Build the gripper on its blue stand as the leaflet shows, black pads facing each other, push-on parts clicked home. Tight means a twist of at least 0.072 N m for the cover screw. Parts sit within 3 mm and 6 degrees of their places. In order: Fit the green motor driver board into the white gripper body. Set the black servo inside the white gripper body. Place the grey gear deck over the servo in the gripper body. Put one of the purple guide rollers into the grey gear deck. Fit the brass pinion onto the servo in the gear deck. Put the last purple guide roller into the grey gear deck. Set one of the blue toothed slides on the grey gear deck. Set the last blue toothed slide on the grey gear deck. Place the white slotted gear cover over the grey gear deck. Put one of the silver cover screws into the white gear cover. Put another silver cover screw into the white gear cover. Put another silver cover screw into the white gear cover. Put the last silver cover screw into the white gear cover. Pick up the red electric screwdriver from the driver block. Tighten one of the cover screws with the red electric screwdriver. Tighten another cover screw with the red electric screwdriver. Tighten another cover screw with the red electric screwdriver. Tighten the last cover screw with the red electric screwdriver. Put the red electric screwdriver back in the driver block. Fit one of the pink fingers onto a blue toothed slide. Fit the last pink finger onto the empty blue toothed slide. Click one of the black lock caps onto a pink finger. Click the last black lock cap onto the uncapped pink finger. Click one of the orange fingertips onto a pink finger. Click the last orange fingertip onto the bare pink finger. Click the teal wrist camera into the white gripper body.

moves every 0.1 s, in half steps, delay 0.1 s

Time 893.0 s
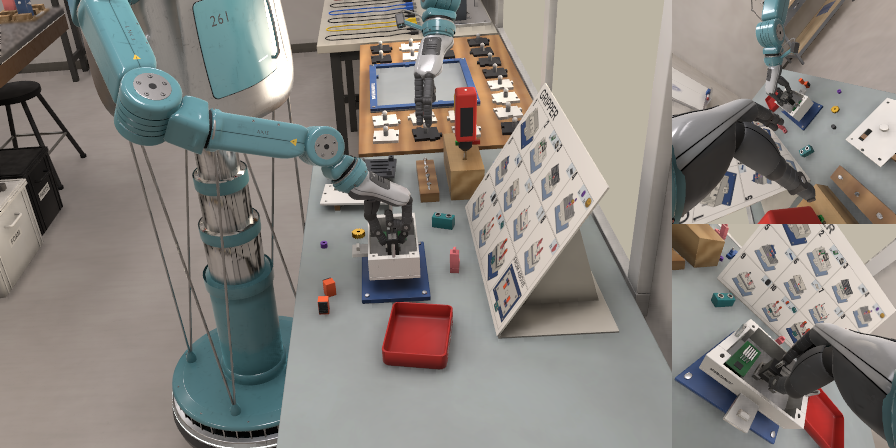C531 R509680536503600498600497496007t515531624i515562626m507545565e418605523 L533647601500600500526500596096t515512623i521394624m504394625e532586693

hold
hold
R500494500
R500488500
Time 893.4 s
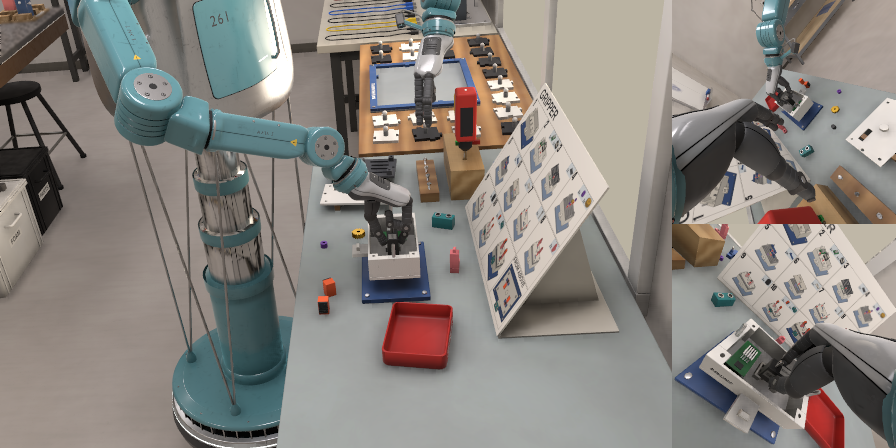C531 R509680536503600498600497497007t515531624i515562626m507545565e418604523 L533647601500600500526500596096t515512623i521394624m504394625e532586693

R500488500
hold
hold
hold
R500502500501500502500
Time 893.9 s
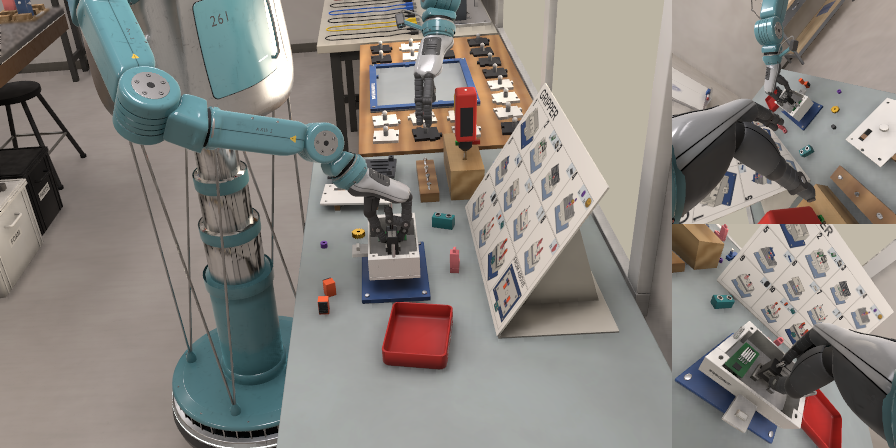C531 R509678536503600498600497497007t515531624i515562626m507545565e418604523 L533647601500600500526500596096t515512623i521394624m504394625e532586693

R501504502
hold
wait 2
R500502500
R500504500
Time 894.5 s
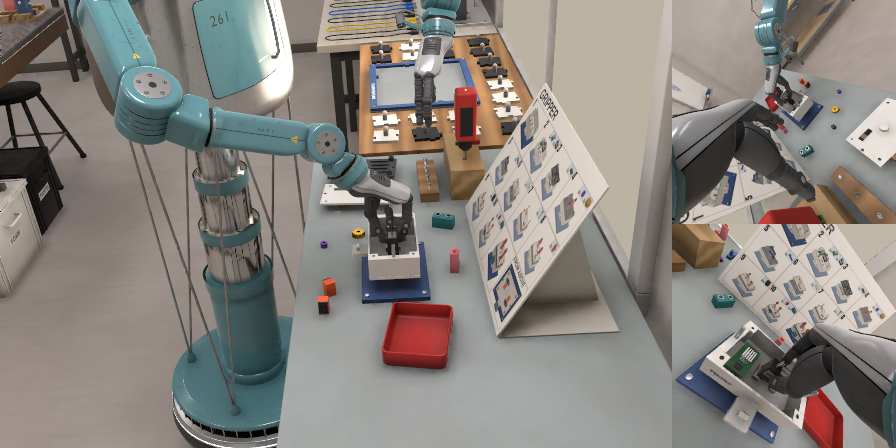C531 R509679536502600498600498496007t515531624i515562626m507545565e418604523 L533647601500600500526500596096t515512623i521394624m504394625e532586693

hold
hold
hold
R500502500
R501506502
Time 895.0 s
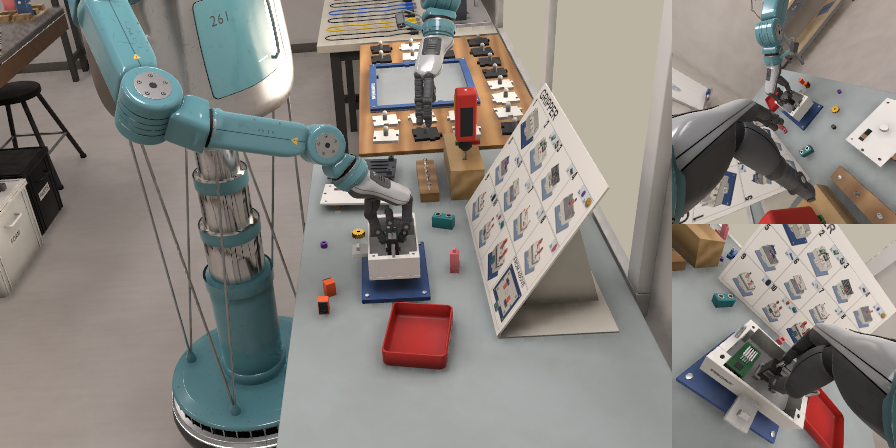C531 R509679536502600498600497496007t515531624i515562626m507545565e418604523 L533647601500600500526500596096t515512623i521394624m504394625e532586693

R501506502
R500504500
hold
hold
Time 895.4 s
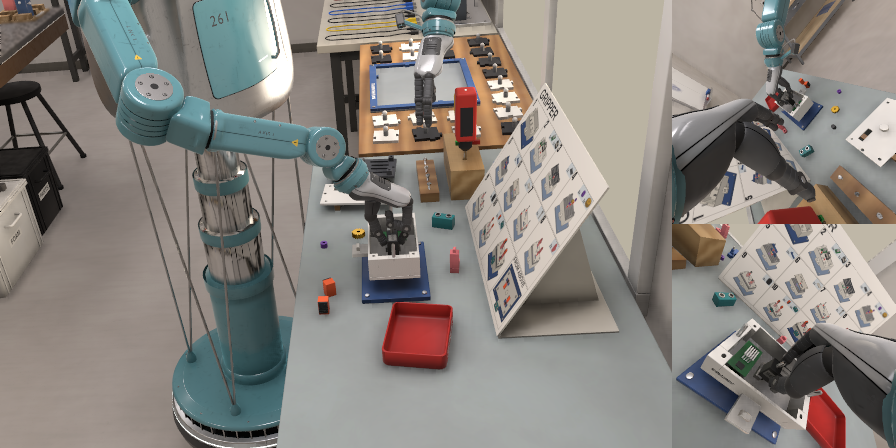C531 R509680536502600498600497497007t515531624i515562626m507545565e418605524 L533647601500600500526500596096t515512623i521394624m504394625e532586693

hold
R500504500
R500508500
R500508500
R500504500t501505499i501494498
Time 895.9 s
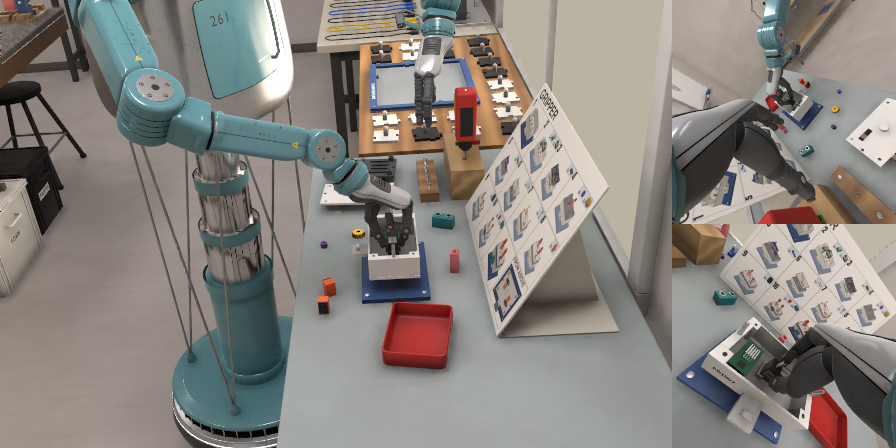C531 R509682536502600498600498497007t515531624i515562626m507545565e419605524 L533647601500600500526500596096t515512623i521394624m504394625e532586693

R500502500t500502500i500498500
Rt500499500i500501500
Rt500499500i500501500
Rt500498500i500502500
Rt500498500i500503500
Rt500496500i500504500
